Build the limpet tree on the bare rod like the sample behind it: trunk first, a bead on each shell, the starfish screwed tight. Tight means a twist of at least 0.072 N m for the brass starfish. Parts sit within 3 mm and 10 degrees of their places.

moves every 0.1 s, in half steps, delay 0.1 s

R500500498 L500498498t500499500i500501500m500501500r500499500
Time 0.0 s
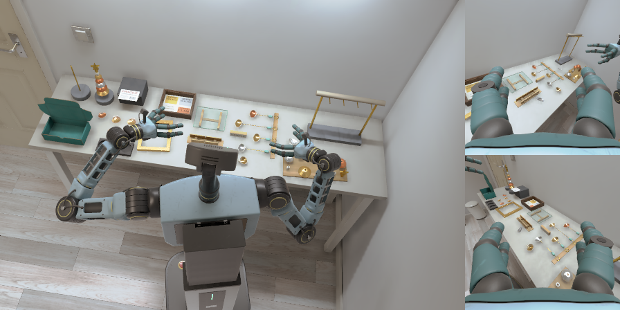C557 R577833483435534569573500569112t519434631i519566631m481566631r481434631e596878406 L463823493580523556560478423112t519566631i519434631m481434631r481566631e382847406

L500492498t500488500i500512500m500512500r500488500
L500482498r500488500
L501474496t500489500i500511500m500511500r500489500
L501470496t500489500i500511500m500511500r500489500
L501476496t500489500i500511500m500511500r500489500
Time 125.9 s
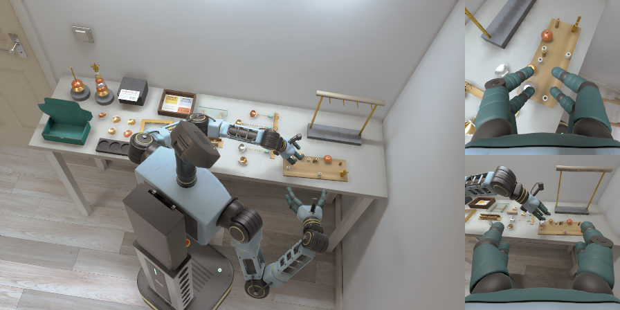C557 R593833422502534594600500497112t519434631i519566631m481566631r481434631e551877353 L596875490564574521531500405026t519521631i519479631m481479631r481520631e487844500

L483554484
L487534491
hold
L496506499
hold
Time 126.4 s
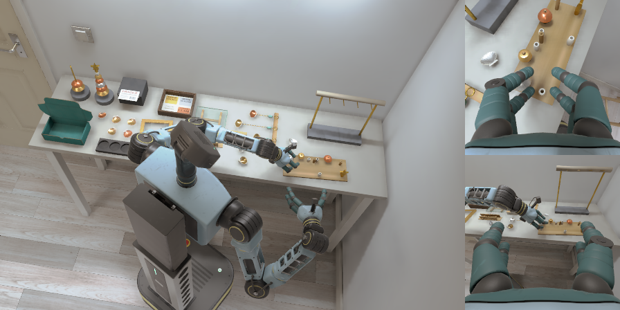C557 R593833421502534594600500497112t519434631i519566631m481566631r481434631e551877353 L594884488564574521531500405026t519521631i519479631m481479631r481520631e486847499

hold
hold
hold
L498510500
L498522500
L500530500
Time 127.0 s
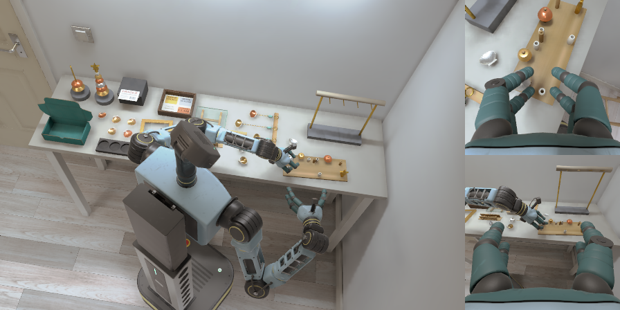C557 R593833421502534594600500497112t519434631i519566631m481566631r481434631e551877353 L594886488564574521531500405026t519521631i519479631m481479631r481520631e486848499

L500530500
L500528500500500500500
L498526500
hold
L496510499
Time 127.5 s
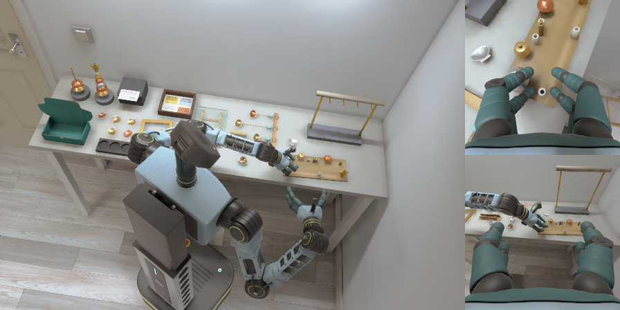C557 R593833421502534594600500497112t519434631i519566631m481566631r481434631e551877353 L595891488564574521531500405026t519521631i519479631m481479631r481520631e486850498

hold
Lt500495500i500505500m500505500r500495500
hold
L498498500m500505500r500495500
Lm500502499r500497499
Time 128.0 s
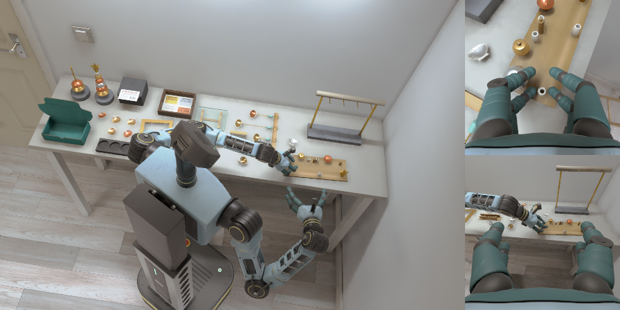C557 R593833422502534594600500497112t519434631i519566631m481566631r481434631e551877353 L594892488564574521531500405018t519517631i519483631m481483631r481517631e485850497

Lt500496499i500507498m500508498r500492498
Lt500499499i500503499m500503499r500497499
Lt500495498i500508497m500508497r500492497
Lt500493497i500511495m500514494r500486494
Lt500492497i500512495m500515494r500485494
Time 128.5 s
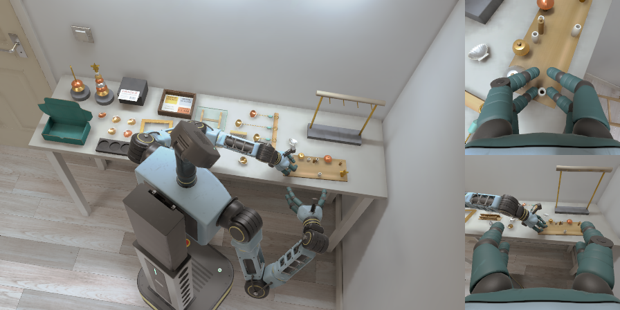C557 R593833422502534594600500497112t519434631i519566631m481566631r481434631e551877353 L594892488564574521531500405007t519513629i519489629m481486630r481513630e486850497

hold
Lt500498499i500504498
Lt500506503i500490504m500499501r500502501
hold
Li500491504m500499502
Li500496502
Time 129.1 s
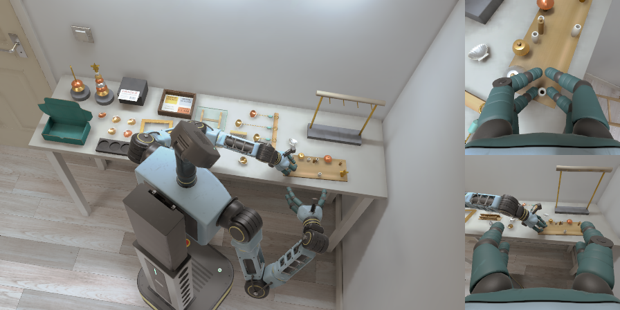C557 R593833421502534594600500497112t519434631i519566631m481566631r481434631e551877353 L595892488564574521531500405006t519512630i519490629m481486631r481515631e486850497

hold
L496496499m500502499r500499500
L496486499t500497499i500505498m500508497r500494498
L496472501t500494498i500510496m500513495r500488496e505486507
L495446503t500490496i500515493m500518492r500483492e503474515
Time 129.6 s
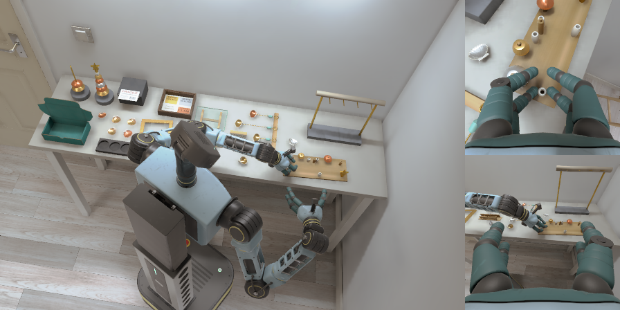C557 R593833422502534594600500497112t519434631i519566631m481566631r481434631e551877353 L594891488564574521531500405011t519514631i519487631m481486631r481515631e485850497

L490420508i500512495
L480394520500504500500t500496498i500507497r500484493
L469376533500506500500t500502501i500497501m500507497r500493497
L461364541500508500500t500504501i500495502m500504498r500496498e476446550
L457358544500510500500t500503501i500495502
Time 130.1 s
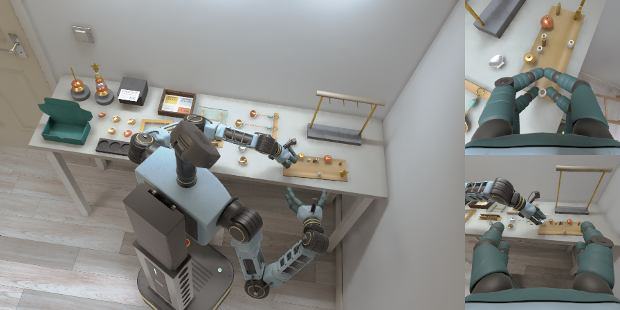C557 R593833421502534594600500497112t519434631i519566631m481566631r481434631e551877353 L592876490564574520530500404000t519508629i519495627m481488631r481513631e484844502

L454356546500510500500t500501500i500499500m500507497r500493497
L454356546500510500500t500495498i500506497m500513494r500487495
L456360546500510500500t500493498i500510496m500517493r500484494
L459368543500510500500m500516493r500484493e482440527
L467390534t500499499i500503499m500512495r500488495e484446521
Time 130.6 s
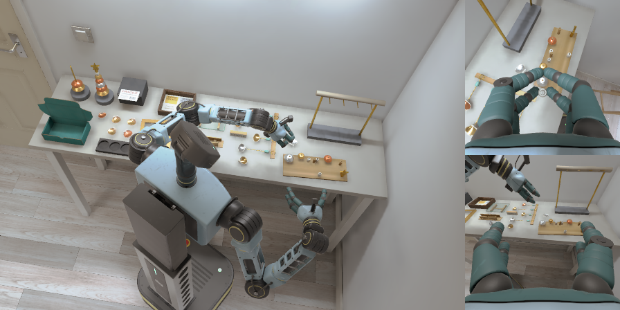C557 R593833422502534594600500497112t519434631i519566631m481566631r481434631e551878353 L584847500565574515523500403000t519508628i519495627m481488630r481513631e478832512

L472418527500506500500t500504501i500495502m500504499r500496499
L483450515
L490474508
Lt500498500i500503499m500510496r500489496
Lt500493498i500510496m500516493r500483493
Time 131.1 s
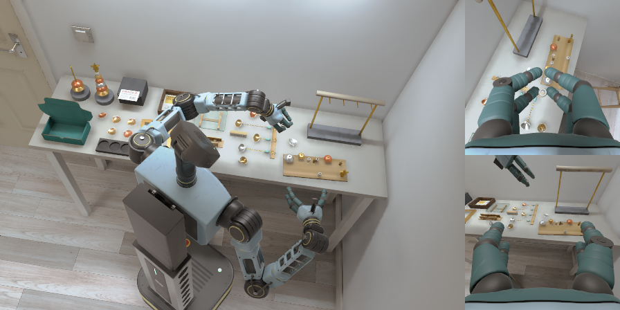C557 R593833421502534594600500497112t519434631i519566631m481566631r481434631e551877353 L580834504566574513519500402004t519511629i519491629m481487631r481514631e477826514

hold
L496498499t500496498
Lt500504502i500493503m500500501r500499500
B499505503
Li500493503r500498500 B498513508
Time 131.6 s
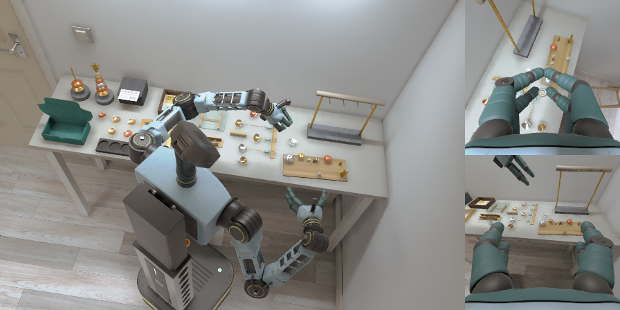C557 R593833422502534594600500497112t519434631i519566631m481566631r481434631e551877353 L580833504566574513519500402000t519508629i519495628m481487631r481513631e477826514

Lm500502499 B496522515
Lr500497500 B494530521
Lm500503498 B492538527
Lr500496499 B490546531
Lm500504498 B489553536
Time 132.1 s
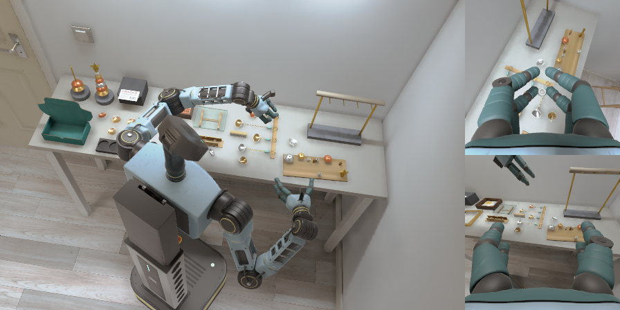C557 R577833437495534594600500505112t519434631i519566631m481566631r481434631e539877368 L558833518564574518527500404007t519512631i519488631m481486632r481514632e451826522

Lm500504499 B487558540
Lr500495498 B486562543
Lm500504499 B485566545
B485568547
Lm500505498r500495498 B484569548
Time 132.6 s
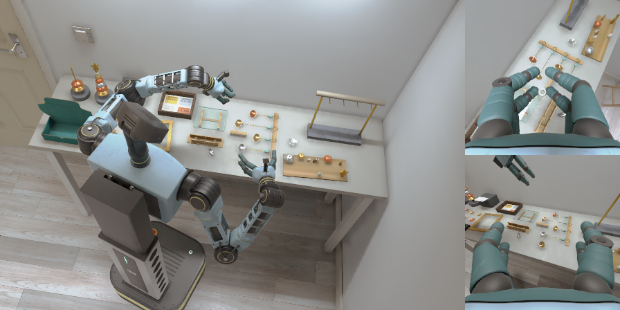C557 R545833462483534592598500519112t519434631i519566631m481566631r481434631e518877387 L515833540561574526540500408007t519512631i519488631m481486631r481513632e412826528

B484568548
Lm500506498 B485567547
Lr500494497 B486565545
B487561542
Lm500506498 B487556539
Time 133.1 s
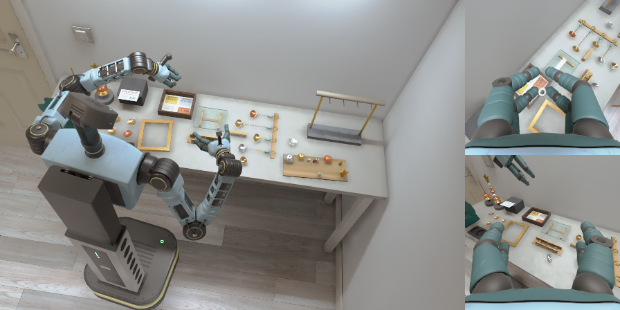C557 R500833487467534588594500535112t519434631i519566631m481566631r481434631e487877409 L456833559556574537555500417007t519512631i519488631m481487631r481513631e358826529

Lm500507498r500494498 B489551535
B491544530
B493536525
Lm500507498r500493498 B494528519
B496519513
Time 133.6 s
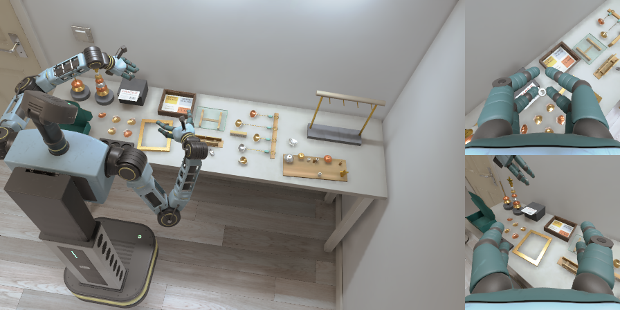C557 R463833501456534583588500547112t519434631i519566631m481566631r481434631e460877421 L410833566551574544566500424007t519512631i519488631m481487631r481513631e315826523

Lm500507498 B498510507
hold
Lm500508497r500492497
hold
hold
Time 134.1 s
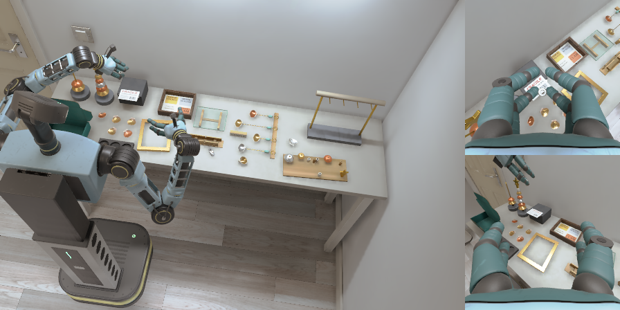C557 R458833502454534582587500549112t519434631i519566631m481566631r481434631e457877422 L405833567550574545567500426007t519512631i519488631m481487632r481513631e312826522

Lr500491497
Lm500508497
hold
hold
Lr500491497
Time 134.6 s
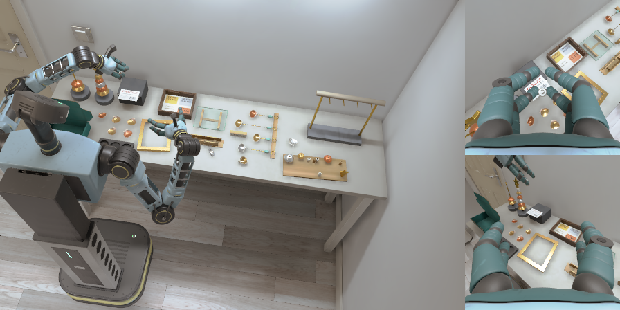C557 R458833502454534582587500549112t519434631i519566631m481566631r481434631e457877422 L405833567550574545567500426007t519512631i519488631m481487631r481513631e312826522

hold
Lr500490496
L486496499m500509496
L469494500500502500500
L440492504500506500500r500490496
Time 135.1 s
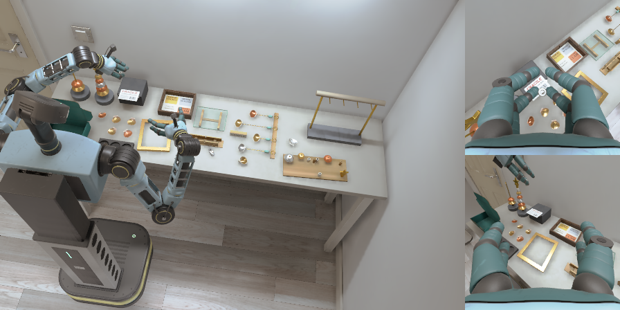C557 R458833502454534582587500549112t519434631i519566631m481566631r481434631e457877422 L404833567550574545567500426007t519512631i519488631m481487631r481513631e310826522

L411488509500510500500
L384484512500512500500r500489496
L367482514500514502500
L356484516498514502500
L353488520498514502500m500510496e394508469
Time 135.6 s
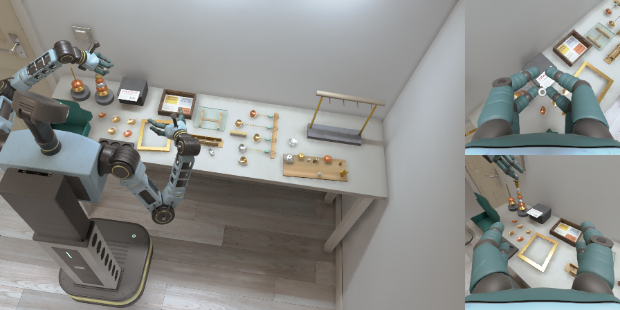C557 R458833502454534582587500549112t519434631i519566631m481566631r481434631e457877422 L386831569553574541562500421007t519512631i519488631m481487631r481513631e298829521

L355500531500512502500
L361514542500510500500
L369526556
L377536565500502500500m500511496
L393540567
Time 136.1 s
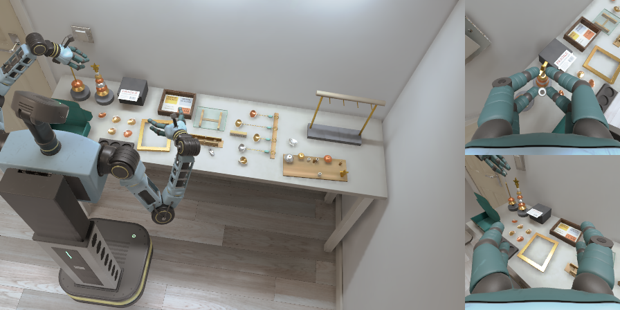C557 R458833502454534582587500549112t519434631i519566631m481566631r481434631e457877422 L357833578555575537556500417007t519512631i519488631m481487631r481513631e278832514

L411538560502498500500r500489495
L432536546
L449534529502496500500
L466526516r500489495
L480518506500498500500m500512496
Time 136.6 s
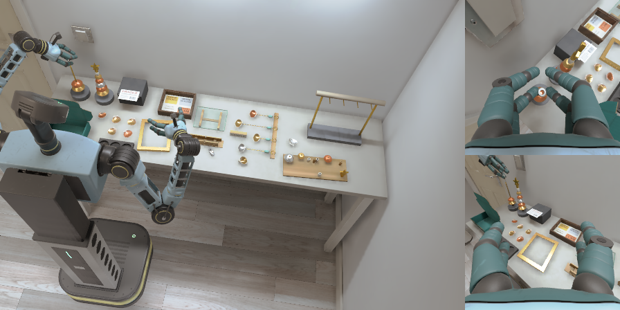C557 R458833502454534582587500549112t519434631i519566631m481566631r481434631e457877422 L343840587555574538557500418007t519512631i519488631m481487631r481512631e273834510

hold
Lr500488496
hold
L500498498
Lm500512495
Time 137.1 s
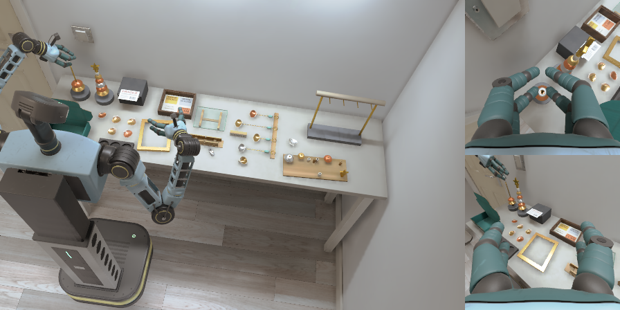C557 R458833502454534582587500549112t519434631i519566631m481566631r481434631e457877422 L342842588555574538557500418007t519512631i519488631m481487632r481513631e273835510

Lr500488495
hold
Lm500513495
hold
hold
Lr500487494
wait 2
L500500498m500513494
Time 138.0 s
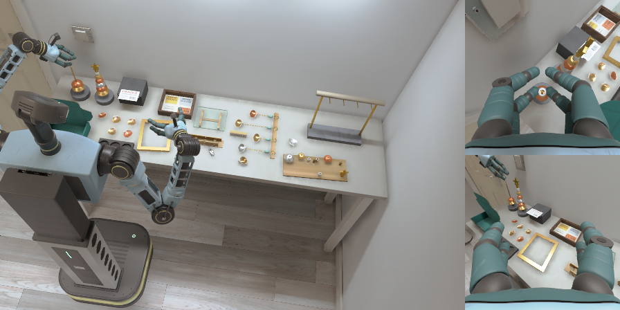C557 R458833502454534582587500549112t519434631i519566631m481566631r481434631e457877422 L342841588555574538557500418007t519512631i519488631m481487632r481512631e273835510

hold
hold
Lm500513494
hold
hold
L500504498r500486494
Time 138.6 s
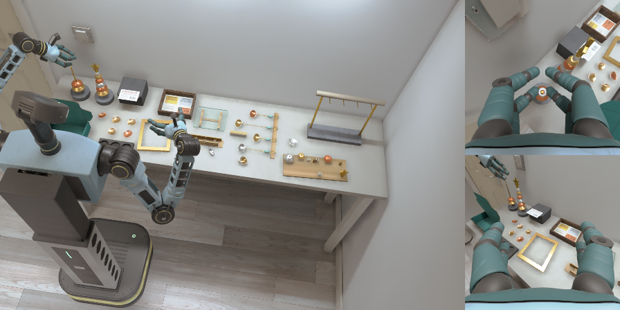C557 R458833502454534582587500549112t519434631i519566631m481566631r481434631e457877422 L342842588555574538557500418007t519512631i519488631m481488631r481513631e273835510

L500510498
L500514498
L500516500
L500522498m500514494
L498530498
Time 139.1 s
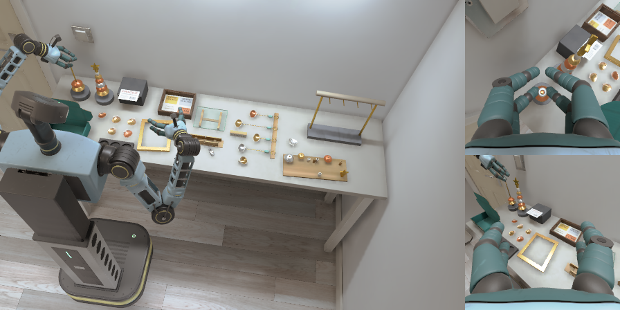C557 R458833502454534582587500549112t519434631i519566631m481566631r481434631e457877422 L343844588555574538557500418007t519512631i519488631m481488631r481513631e273836510

L498544498
L498558498
L498566498
L498572498r500485493e491522484
L498572498
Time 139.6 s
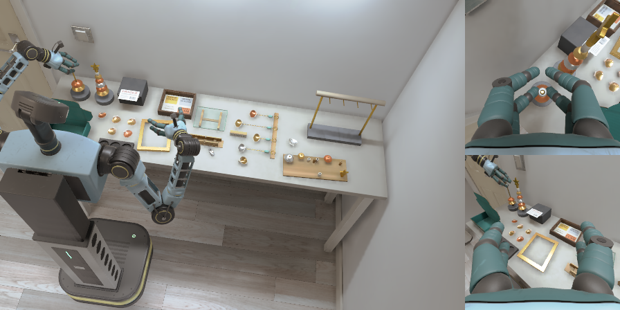C557 R458833502454534582587500549112t519434631i519566631m481566631r481434631e457877422 L343855588555574538557500418007t519512631i519488631m481488631r481513631e272840507

L498570498
L498564498
L500554498
L500540498
L500530498t500507500i500494500m500508495r500492494
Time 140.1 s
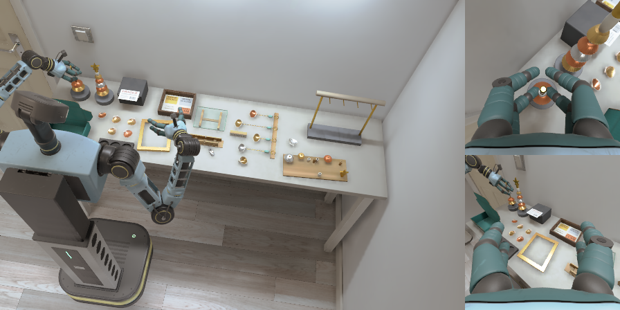C557 R458833502454534582587500549112t519434631i519566631m481566631r481434631e457877422 L343867588555574538557500418007t519512631i519488631m481488631r481512631e271843505

Lt500510500i500490500m500503496r500496495
Lm500502496r500498495
Lm500500497r500499497
Lm500499499r500500499
Lm500498500r500502500
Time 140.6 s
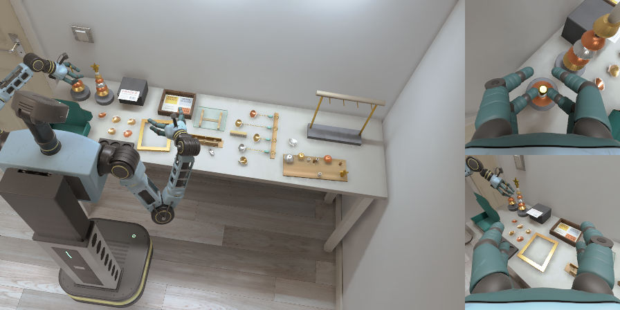C557 R458833502454534582587500549112t519434631i519566631m481566631r481434631e457877422 L343870588555574538557500418027t519521631i519479631m481486628r481514628e271845504

Lm500497501r500503501
Lm500496501r500504501
Lm500495502r500506503
Lm500495502
Lr500504502
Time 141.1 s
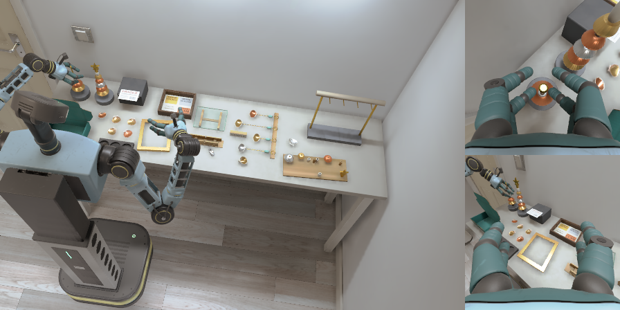C557 R458833502454534582587500549112t519434631i519566631m481566631r481434631e457877422 L343870588555574538557500418027t519521631i519478631m481481630r481519630e271845504

hold
hold
L490496490
L481488484
L479468484
L484444487
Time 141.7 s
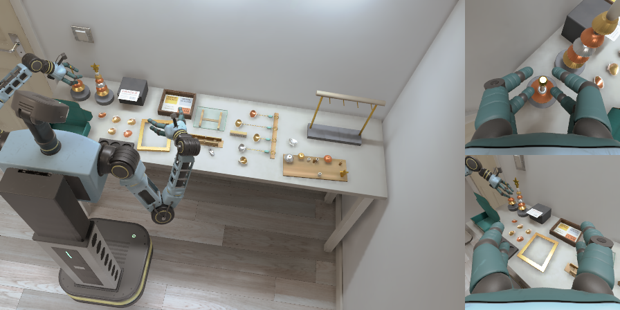C557 R458833502454534582587500549112t519434631i519566631m481566631r481434631e457877422 L341869587555574538557500418027t519522631i519478631m481479631r481521631e270845504

L487410491
L491384492
L489362492
L490352490
L493346486e512434531
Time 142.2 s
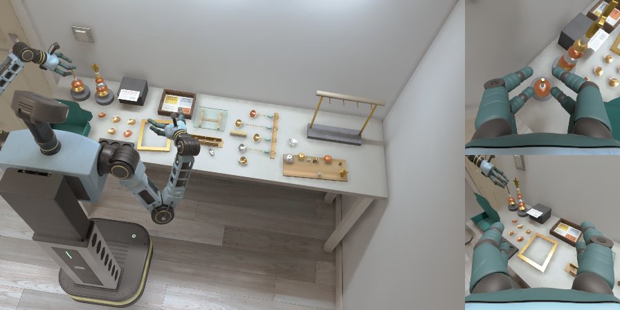C557 R458833502454534582587500549112t519434631i519566631m481566631r481434631e457877422 L339850585555574538557500418027t519522631i519478631m481479631r481521631e268839505

L501350484t500507500i500494500m500493500r500507500
L525372476500496500500t500515500i500485500m500485500r500515500
L553400468500494500500
L590442457500492500500
L616476449500490500500
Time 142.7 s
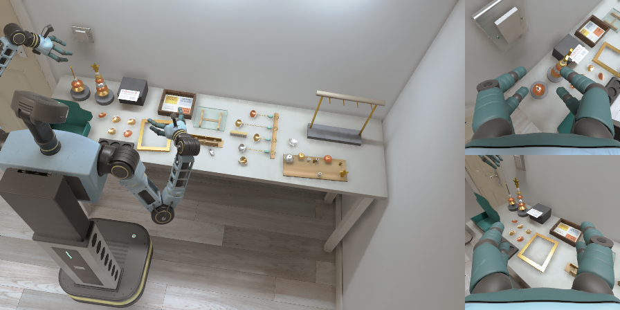C557 R458833502454534582587500549112t519434631i519566631m481566631r481434631e457877422 L345824581554575539559500419054t519535631i519465631m481466631r481534631e274827512

L633502445500488502500
L639516444500488502500
L642522442500488500500
L640524442500488500500
L636524443500488500500e582496526
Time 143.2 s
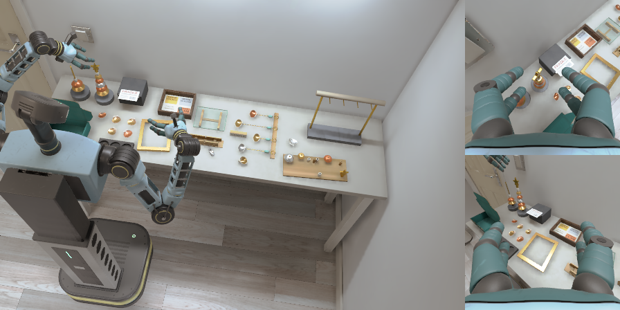C557 R458833502454534582587500549112t519434631i519566631m481566631r481434631e457877422 L368826572550575543565500424057t519536631i519464631m481464631r481536631e284827517

L629522446500488500500e585492523
L605516455500490498500e576492517
L578512464e559494512
L545508476500496498500
L521504488
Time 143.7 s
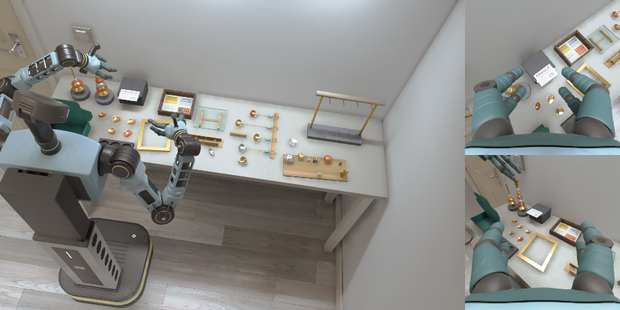C557 R458833502454534582587500549112t519434631i519566631m481566631r481434631e457877422 L391830563546575546570500429057t519536631i519464631m481464631r481536631e300825522

hold
hold
L498498498
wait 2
B501496498
B502490494
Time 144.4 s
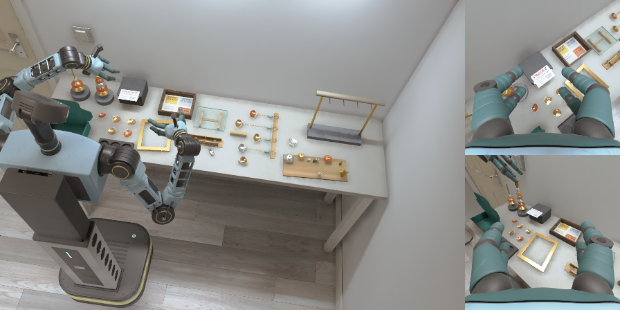C557 R459833502454534582587500549112t519434631i519566631m481566631r481434631e458877422 L393830562547575546571500429057t519536631i519464631m481464631r481536631e302825522

B503483490
B504476485
B505468481
B506462478
B507457475
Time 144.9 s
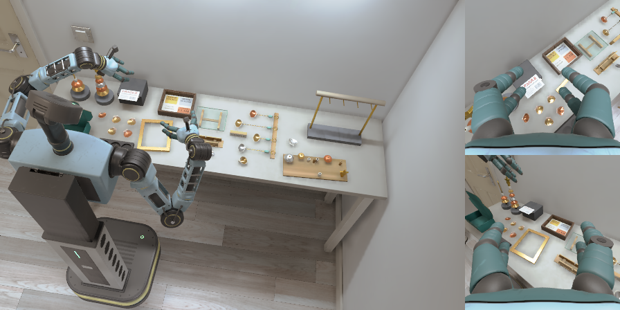C557 R477833497459534585590500544112t519434631i519566631m481566631r481434631e471877417 L414830561549575544566500425057t519536631i519464631m481464631r481536631e322825526

B508452471
B508447468
B508443465
B509439463
B509437462
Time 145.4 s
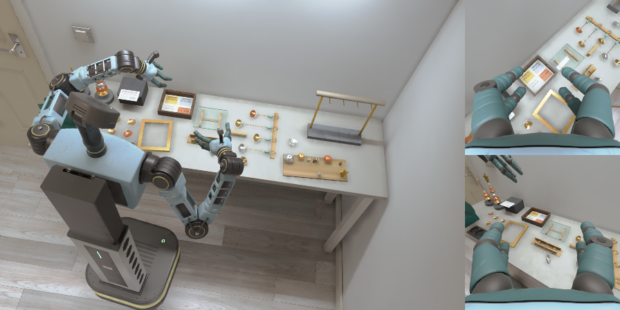C557 R509833485468534589594500534112t519434631i519566631m481566631r481434631e492877408 L454830555554575538558500418057t519536631i519464631m481464631r481536631e353825530

B510435462
B510434461
B510434460
B509435460
L496498497500500500500 B509436462
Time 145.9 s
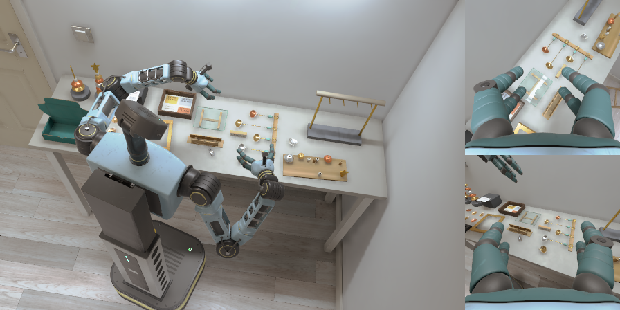C557 R552833463481534592598500520112t519434631i519566631m481566631r481434631e523877390 L507830541559575530545500411057t519536631i519464631m481464631r481536631e403825531

B509438464
B509442465
B508446467
B507450470
B507455473
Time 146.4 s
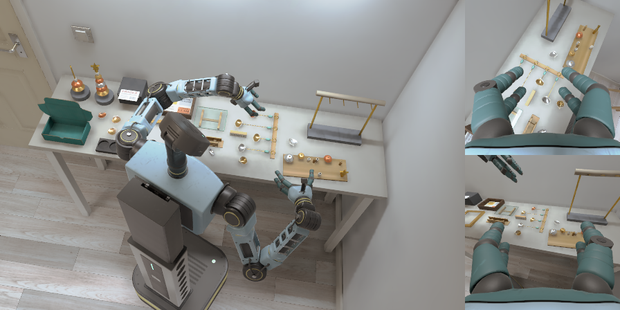C557 R589833436495534594600500506112t519434631i519566631m481566631r481434631e552877365 L556830519562576521532500405057t519536631i519464631m481464631r481536631e456825523

B506461476
B505467480
B505473484
B504480488
B502487493
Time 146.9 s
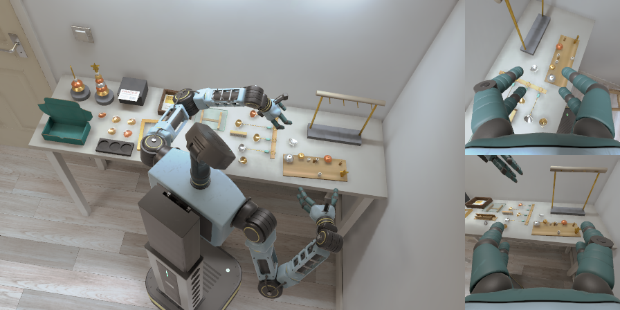C557 R605833422501534594600500499112t519434631i519566631m481566631r481434631e563877354 L578830507563575517526500403057t519536631i519464631m481464631r481536631e477825518

hold
hold
hold
hold
hold
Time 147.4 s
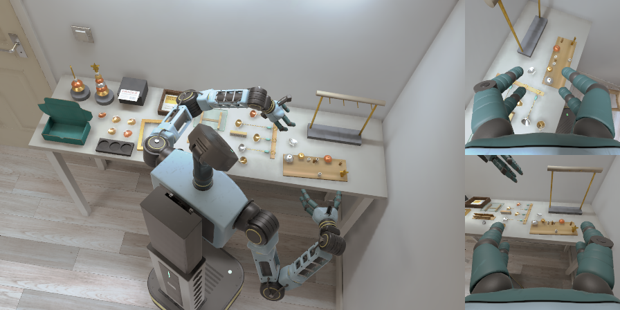C557 R606833420502534594600500498112t519434631i519566631m481566631r481434631e565877351 L579830505564575517525500403057t519536631i519464631m481464631r481536631e481825516

hold
hold
hold
hold
hold
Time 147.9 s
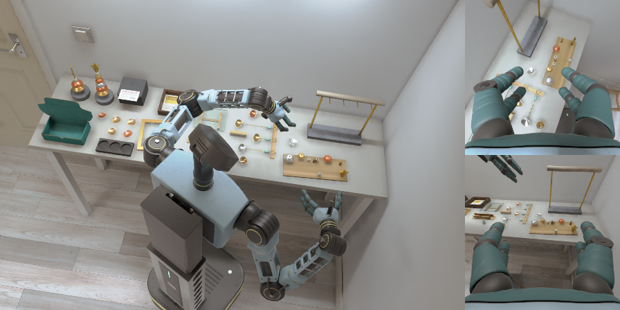C557 R606833420502534594600500498112t519434631i519566631m481566631r481434631e565877351 L580830505564575517525500403057t519536631i519464631m481464631r481536631e481825516

hold
L502512498
L507530497
L515560495500498500500
L524586492500496500500
L531608490
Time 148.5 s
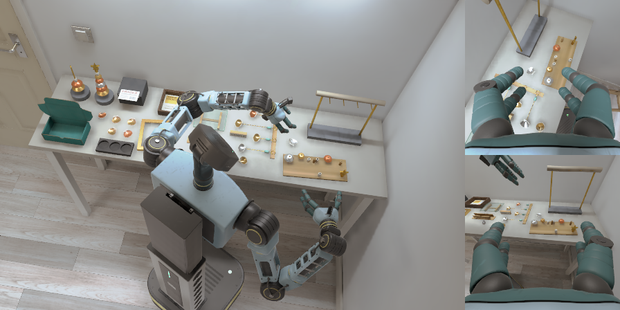C557 R607833420502534594600500498112t519434631i519566631m481566631r481434631e565877351 L581834505563575517526500403057t519536631i519464631m481464631r481536631e482827516

L535622489500496500500
L535628489500496500500e510552482
L537632489500496500500e512552478
L537632487500496500500e515550474
L535630489500496500500e518550471
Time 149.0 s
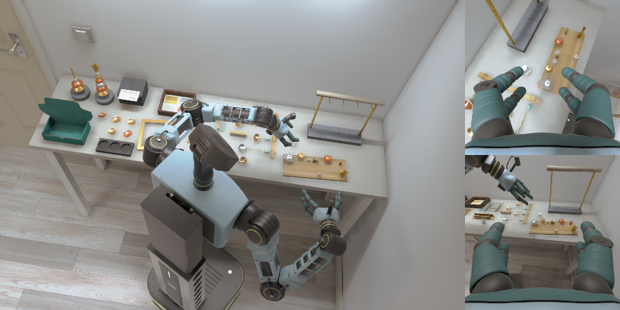C557 R607833420502534594600500498112t519434631i519566631m481566631r481434631e565877351 L589859503562576519529500404057t519536631i519464631m481464631r481536631e484839512

L533620488e518546471
L528604491e516540473
L522584492500498498500e515532476
L515562495
L509540496
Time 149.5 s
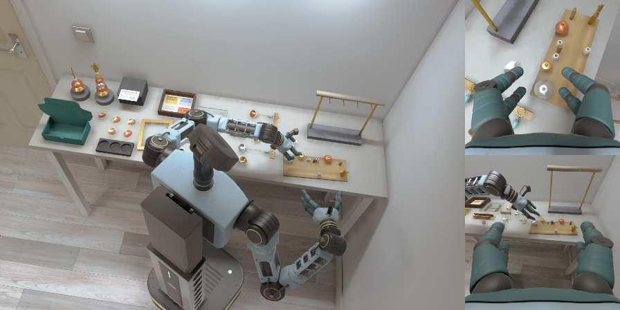C557 R607833420502534594600500498112t519434631i519566631m481566631r481434631e565877351 L595879501562576519530500405057t519536631i519464631m481464631r481536631e487846507

hold
hold
hold
hold
hold
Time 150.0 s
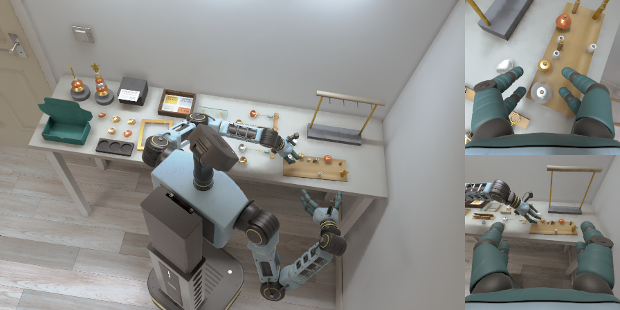C557 R607833420502534594600500498112t519434631i519566631m481566631r481434631e566877351 L597884501562576520531500405057t519536631i519464631m481464631r481536631e488848506

hold
hold
hold
L496498501
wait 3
L496510499
L496520501500498500500
L496528501
L496530501
L496530499
